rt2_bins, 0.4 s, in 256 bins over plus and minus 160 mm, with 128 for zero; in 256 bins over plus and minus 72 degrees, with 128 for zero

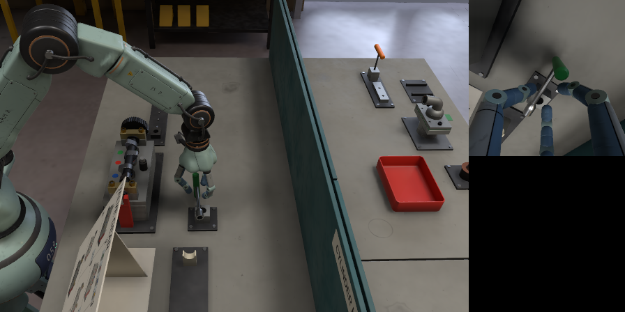R 476 81 81, 1 -5 -100, 100 8 0, 38, tips 0 -27 147, 24 13 147, -23 13 147. Base. Camera 497 -758 977, 6 73 -68, 100 -6 3

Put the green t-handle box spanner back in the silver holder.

0 128 128 120 128 128 128 188 128 128 128 128 128 128 128 128 128 128 128 128
